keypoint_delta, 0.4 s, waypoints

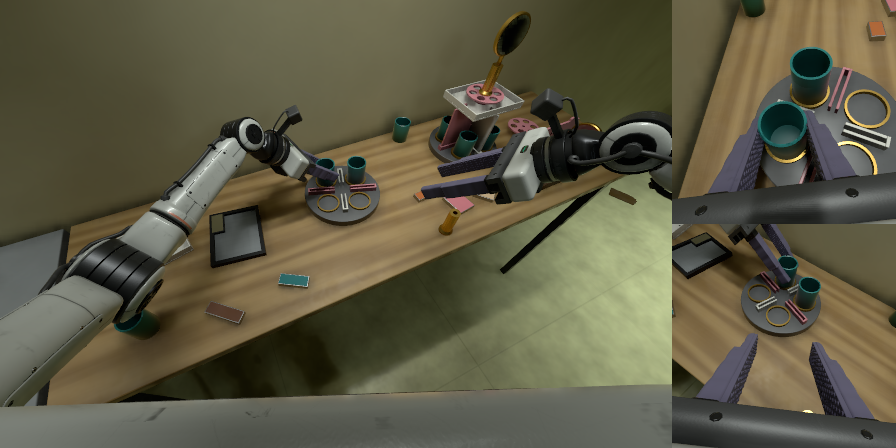R 195 379 373, -59 68 44, 60 0 80, 62. L -24 501 532, 57 71 41, 58 0 -81, 46. Base. Camera 562, 0 81 58, 100 0 0

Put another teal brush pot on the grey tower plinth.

R500500500 L499499499508500487490500513
